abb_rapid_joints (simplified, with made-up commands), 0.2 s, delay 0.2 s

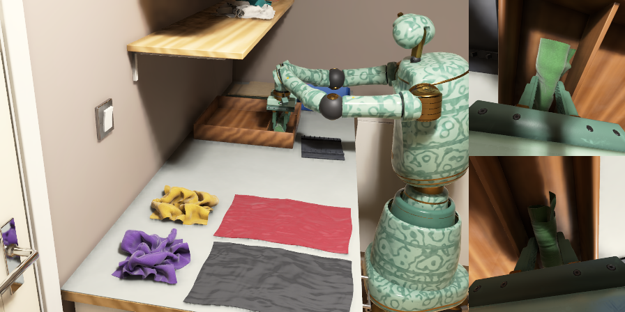R joints 92 10 -63 65 116 -134 9, 628 -76 37, 0 0 -100, -100 1 0, 36. L joints 98 7 -73 61 119 -125 6, 627 50 44, 0 1 -100, 100 1 0, 32. Torso joints 193. Base. Camera 458 2005 740, 16 -91 -39, -98 -19 3
T_ROB_R: MoveAbsJ [91.8,9.5,-63.0,64.6,116.1,-134.0,8.8], v10, fine, tool0;
T_ROB_R: g_MoveTo 36.1;
T_ROB_L: MoveAbsJ [98.1,7.3,-73.3,61.1,119.2,-124.8,5.6], v10, fine, tool0;
T_ROB_L: g_MoveTo 31.5;
Set_torso [193.4];
Set_base [0.0,0.0,0.0];

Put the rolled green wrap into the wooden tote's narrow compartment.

T_ROB_R: MoveAbsJ [91.7,9.5,-63.0,64.7,116.0,-134.0,8.7], v10, fine, tool0;
T_ROB_R: g_MoveTo 32.9;
T_ROB_L: MoveAbsJ [98.0,7.4,-73.4,61.7,118.8,-124.6,5.8], v20, fine, tool0;
T_ROB_L: g_MoveTo 36.5;
